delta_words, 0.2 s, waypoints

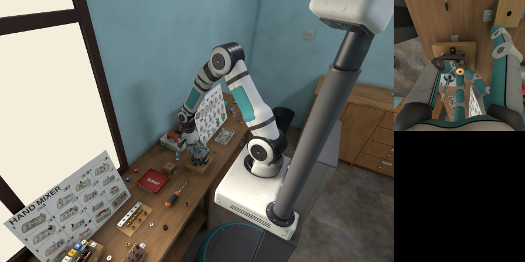R -10 836 912, 13 99 -4, -4 5 100, 17, tips 0 -17 146, 89 -29 145, 13 12 147, -7 14 146, -90 -29 145. Base. Camera 958, 1 60 80, 100 -2 0

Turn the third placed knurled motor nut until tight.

R down 1 tipaway 0 open 10t500494501i513496492m501506499r496504501l487495492 B500500500
